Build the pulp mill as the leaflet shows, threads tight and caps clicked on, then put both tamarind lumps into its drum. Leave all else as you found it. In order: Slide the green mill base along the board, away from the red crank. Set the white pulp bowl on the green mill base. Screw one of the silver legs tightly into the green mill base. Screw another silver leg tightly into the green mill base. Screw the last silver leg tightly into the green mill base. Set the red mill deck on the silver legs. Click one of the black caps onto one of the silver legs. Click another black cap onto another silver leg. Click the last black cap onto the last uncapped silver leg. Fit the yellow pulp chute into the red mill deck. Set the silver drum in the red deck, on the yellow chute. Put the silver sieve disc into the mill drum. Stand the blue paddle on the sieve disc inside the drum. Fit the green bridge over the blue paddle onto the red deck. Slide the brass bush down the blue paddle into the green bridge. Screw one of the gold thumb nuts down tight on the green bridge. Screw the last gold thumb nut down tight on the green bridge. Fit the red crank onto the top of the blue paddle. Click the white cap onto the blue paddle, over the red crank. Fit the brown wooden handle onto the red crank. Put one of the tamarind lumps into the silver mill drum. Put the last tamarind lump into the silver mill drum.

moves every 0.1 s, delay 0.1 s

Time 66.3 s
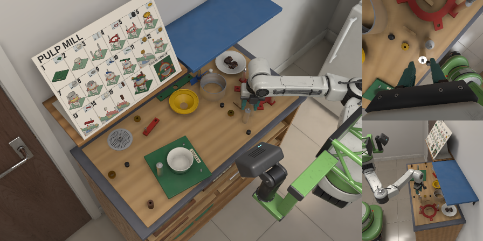C558 R576810459500600500600500492039e657751433

hold
hold
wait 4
R500506499
R500514499
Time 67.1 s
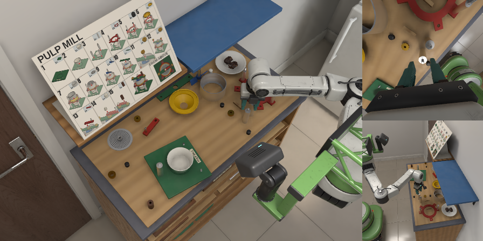C558 R576810459500600500600500492039e657751433

R500519499
R500520500501499501500e502509498
R500520500
R500519500500500500500
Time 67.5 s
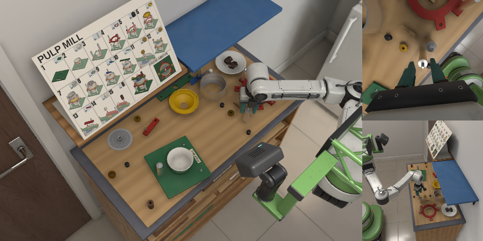C558 R575817459500600500600500493039e657755432

R500514500
R500507500
R500503500
hold
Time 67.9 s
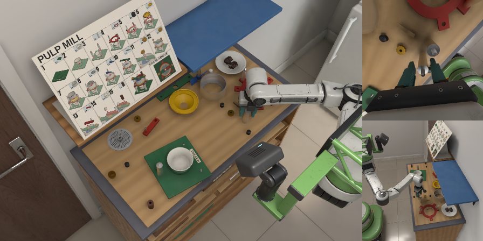C558 R575823459500600500600500493039e657758432

hold
R500500500500500500461
hold
hold
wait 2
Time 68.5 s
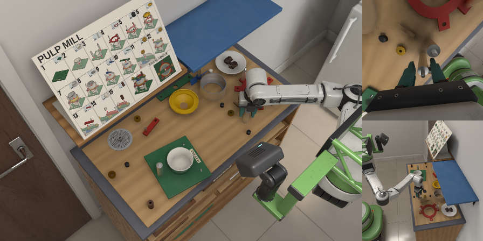C558 R575823459500600500600500493039e657759432

hold
hold
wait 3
R500497498500499500500
R498494496500498500500
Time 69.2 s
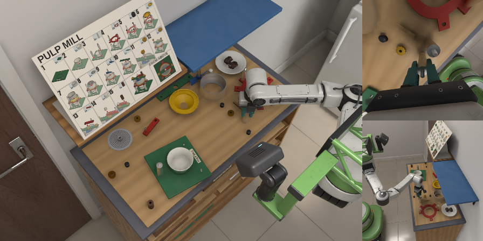C558 R575823459500600500600500493023e657759432

R493492491500495500500
R487491484500490500500
R480489476500485500500
R475488469500481500500
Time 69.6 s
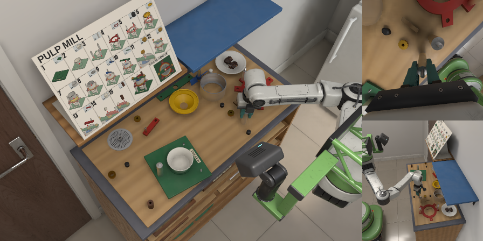C558 R572821455500600500600500500023e656757433

R469487462500476500500e477492510
R466486457500473500500e470488512
R465487456500472500500
R466489457499472500500
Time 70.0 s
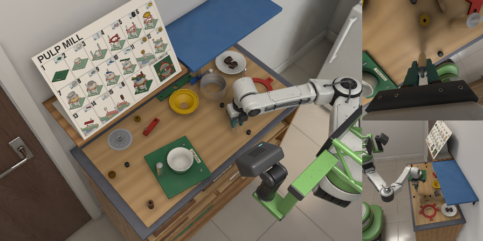C558 R562816443500600501596500528023e646754437

R466492458499472500500
R465496456500472500500
R464497454500472501500e451497505
R463497453500473501500
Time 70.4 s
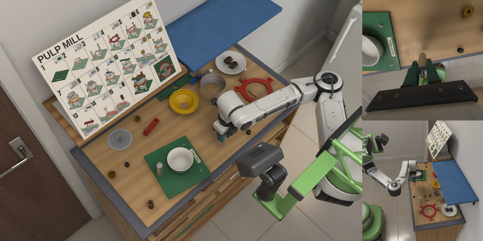C558 R545812422500600500573500568023e629752441

R465497456499475500500
R468498460499477500500
R475498469500482500500
R483499479500488501500
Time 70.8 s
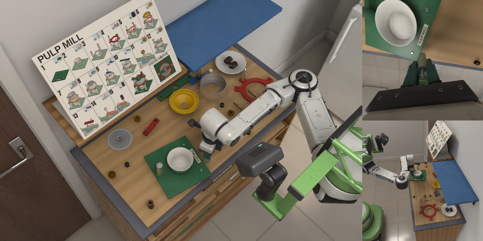C558 R530811404500600500543500590023e608752442

R492499490500494501500
hold
hold
hold
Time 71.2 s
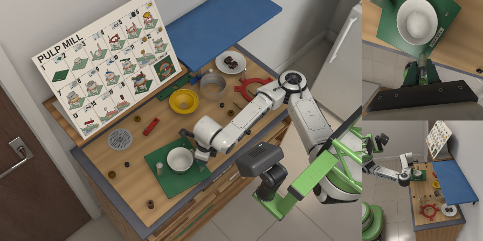C558 R526811399499600500533500594023e601752441

hold
R500501500
R500503500
R499505500500500499500
R499505500
R500505500
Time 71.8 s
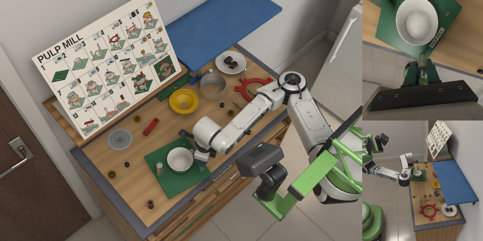C558 R526813399500600500533500594023e601753441

R500505500
R500505501
R500505500
R501506500
